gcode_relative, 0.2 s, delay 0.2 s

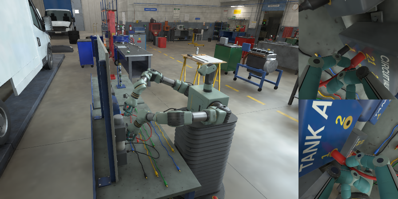R 645 -75 316, 50 8 -86, -87 4 -50, 15, tips 0 28 103, 9 -2 132, -8 -2 132. L 650 -18 152, 50 -22 -84, 87 13 48, 16, tips 0 -28 102, 9 1 133, -11 1 133. Base. Camera 821 1081 973, -27 -87 -42, -96 29 1

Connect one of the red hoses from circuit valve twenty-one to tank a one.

T1 G91 G1 X-0.3 Y0.0 Z0.2 A0.0 B0.0 C0.0 S15.4
T2 G91 G1 X-0.4 Y0.0 Z0.4 A0.0 B0.0 C0.0 S45.4
T2 M100 (index) 39.5 -18.5 22.9
T2 M100 (middle) -39.3 -18.2 21.7
